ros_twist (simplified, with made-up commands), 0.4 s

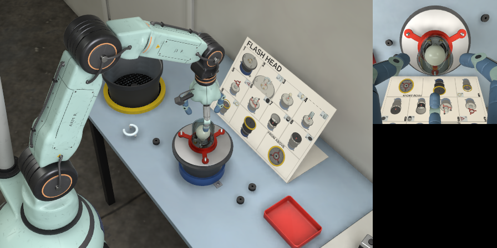R 455 -13 255, -1 0 -100, 49 87 -1, 79, tips 0 -48 147, 41 24 146, -41 24 147. Base. Camera -181 -851 1408, 37 55 -75, 83 -56 0

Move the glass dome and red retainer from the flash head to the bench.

twist: {linear: {x: 0.000, y: 0.000, z: -0.078}, angular: {x: 0.00, y: 0.00, z: 0.00}}
gripper: {position: 0.080}
thumb: {thumb_x: 0.000, thumb_y: 0.000, thumb_z: 0.000}
index: {index_x: 0.000, index_y: 0.000, index_z: 0.000}
middle: {middle_x: 0.000, middle_y: 0.000, middle_z: 0.000}
cmd_vel: {linear: {x: 0.000, y: 0.000}, angular: {z: 0.000}}
